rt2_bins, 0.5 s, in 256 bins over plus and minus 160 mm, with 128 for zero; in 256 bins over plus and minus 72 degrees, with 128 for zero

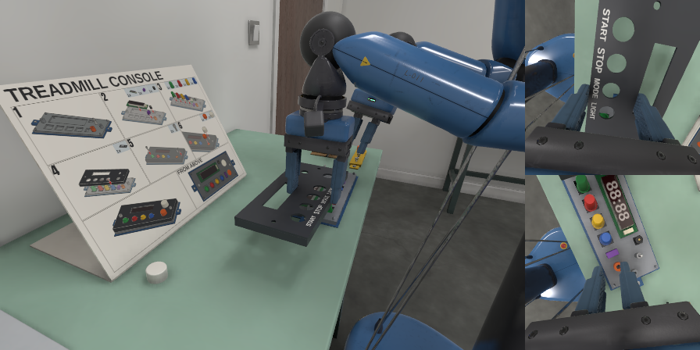R 302 -39 98, 23 28 -93, 96 -23 16, 23. L 328 227 100, 0 1 -100, 100 -4 0, 64. Base. Camera 223 676 328, 37 -83 -41, -91 -41 2

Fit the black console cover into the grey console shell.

0 116 55 130 117 116 120 191 126 38 128 128 128 130 104 128 128 128
